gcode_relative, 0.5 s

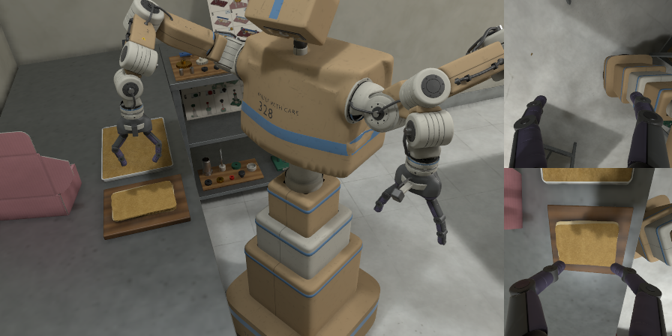R 437 -249 175, 8 -5 -100, -86 51 -9, 70, tips 0 -43 145, 0 43 145. L 213 459 215, 0 0 -100, 0 -100 0, 126, tips 0 75 146, 0 -74 147. Base. Camera 915 734 904, -54 -59 -60, -70 71 -6

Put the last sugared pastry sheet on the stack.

M2
